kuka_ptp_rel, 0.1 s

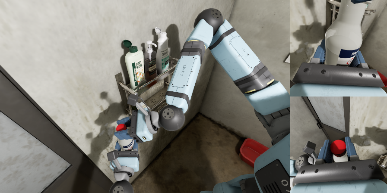R joints -41 139 47 127 37 -60 -74, 603 -219 1487, 94 1 -34, 1 -100 1, 34. L joints 80 7 -88 80 -8 16 -92, 602 -231 1379, 1 -100 0, -100 -1 0, 54. Torso joints 546. Camera 486 16 1867, 8 -72 -69, -100 -3 -8

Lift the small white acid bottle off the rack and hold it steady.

R: GRIP(46.8)
L: GRIP(44.3)
